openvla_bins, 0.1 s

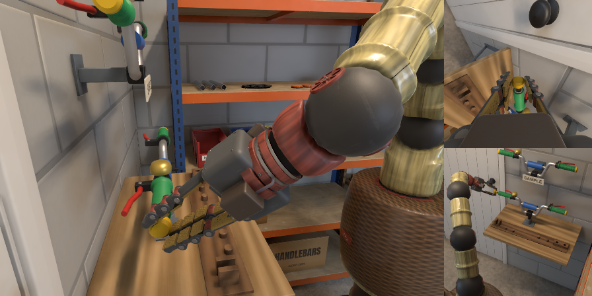R -79 110 384, -72 51 47, -69 -64 -35, 31. Base. Camera 435, 0 -95 -32

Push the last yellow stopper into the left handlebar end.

127 127 130 127 127 128 43 128 128 128
